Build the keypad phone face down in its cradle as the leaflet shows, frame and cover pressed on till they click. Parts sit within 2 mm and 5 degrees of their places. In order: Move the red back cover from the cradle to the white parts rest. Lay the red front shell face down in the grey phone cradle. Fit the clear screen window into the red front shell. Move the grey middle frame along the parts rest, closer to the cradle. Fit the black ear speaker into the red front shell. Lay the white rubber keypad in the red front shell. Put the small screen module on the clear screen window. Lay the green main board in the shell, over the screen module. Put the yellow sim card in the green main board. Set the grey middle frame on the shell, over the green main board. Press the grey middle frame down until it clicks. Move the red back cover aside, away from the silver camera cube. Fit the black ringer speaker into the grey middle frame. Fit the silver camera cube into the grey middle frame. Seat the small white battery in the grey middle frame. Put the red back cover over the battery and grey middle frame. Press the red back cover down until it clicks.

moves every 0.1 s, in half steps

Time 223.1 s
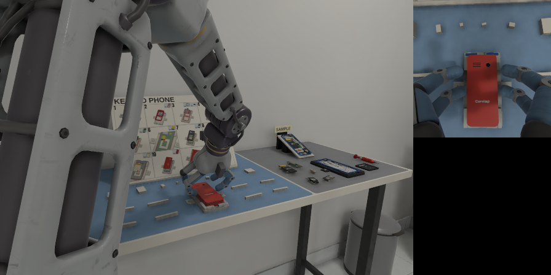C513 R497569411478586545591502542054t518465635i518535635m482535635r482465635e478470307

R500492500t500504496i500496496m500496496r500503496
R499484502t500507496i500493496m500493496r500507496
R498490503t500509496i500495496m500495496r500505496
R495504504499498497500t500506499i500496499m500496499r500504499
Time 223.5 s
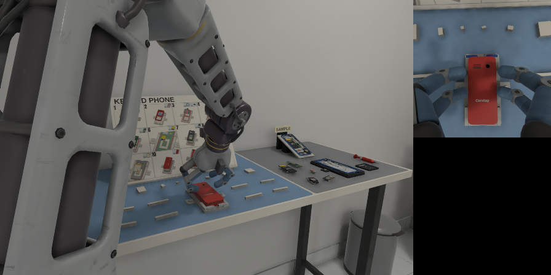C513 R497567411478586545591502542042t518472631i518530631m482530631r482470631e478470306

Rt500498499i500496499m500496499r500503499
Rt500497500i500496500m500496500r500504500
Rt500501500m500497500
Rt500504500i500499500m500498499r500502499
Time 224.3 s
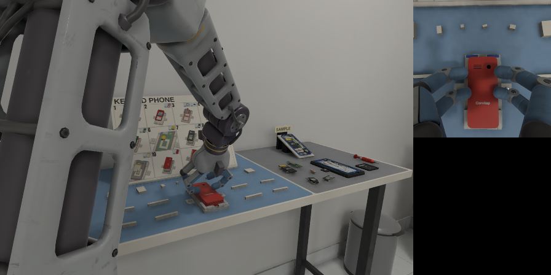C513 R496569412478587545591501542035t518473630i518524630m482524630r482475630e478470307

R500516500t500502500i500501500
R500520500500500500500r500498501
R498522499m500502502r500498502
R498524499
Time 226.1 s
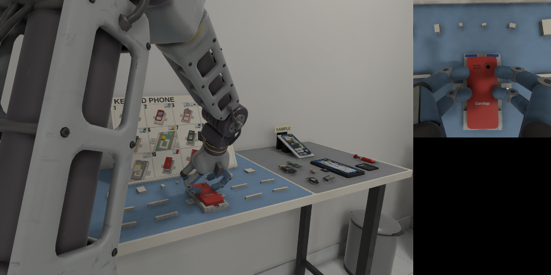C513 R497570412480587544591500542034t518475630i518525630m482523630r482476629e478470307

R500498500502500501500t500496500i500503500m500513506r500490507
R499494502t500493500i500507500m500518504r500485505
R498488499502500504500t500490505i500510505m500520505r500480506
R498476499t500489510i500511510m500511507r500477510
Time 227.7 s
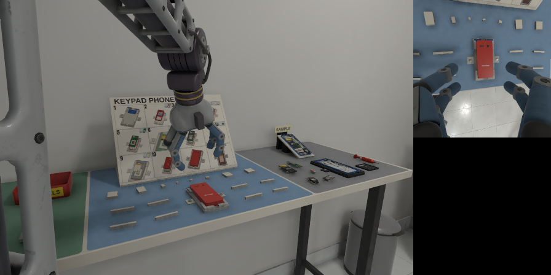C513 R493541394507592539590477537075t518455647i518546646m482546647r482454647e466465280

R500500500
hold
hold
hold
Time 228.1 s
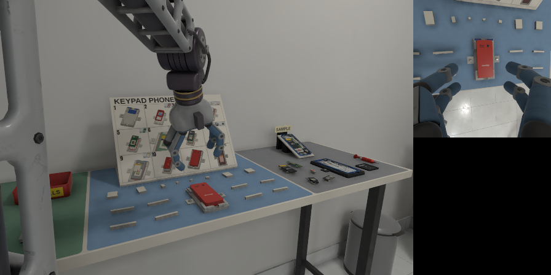C513 R493541394507592539590477538075t518455647i518546646m482546647r482454647e466465280

hold
hold
hold
hold
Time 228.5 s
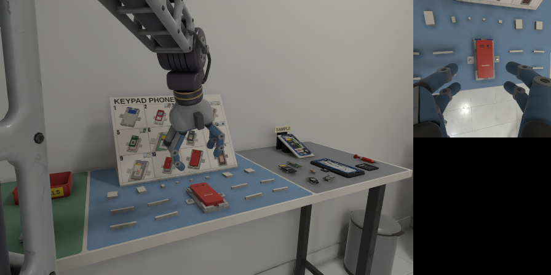C513 R493541394507592539590477538075t518455647i518546646m482546647r482454647e466465280

done
